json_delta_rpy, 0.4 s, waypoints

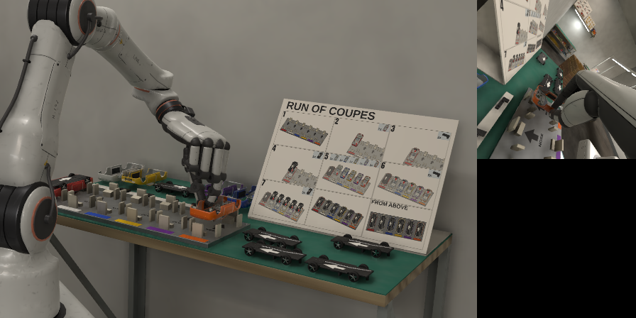R 515 165 64, -10 -27 -96, 40 -89 21, 0, tips 21 56 176, 23 76 178, 9 64 89, -14 60 80, -31 60 72. Base. Camera -261 -1224 497, 51 83 -21, 86 -51 5

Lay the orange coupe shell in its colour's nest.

{"arm": {"position": {"x": -0.2, "y": -0.9, "z": -1.0}, "rotation": {"roll": -0.4, "pitch": 0.2, "yaw": 0.0}, "thumb": {"thumb_x": 1.7, "thumb_y": 12.2, "thumb_z": -4.1}, "index": {"index_x": 1.9, "index_y": -12.2, "index_z": -4.5}, "middle": {"middle_x": 0.0, "middle_y": -0.1, "middle_z": -0.3}, "ring": {"ring_x": 0.1, "ring_y": -0.4, "ring_z": 0.5}, "little": {"little_x": 0.5, "little_y": 0.0, "little_z": -0.1}}, "base": {"forward": 0.1, "left": 0.0, "turn_left": 0.0}}
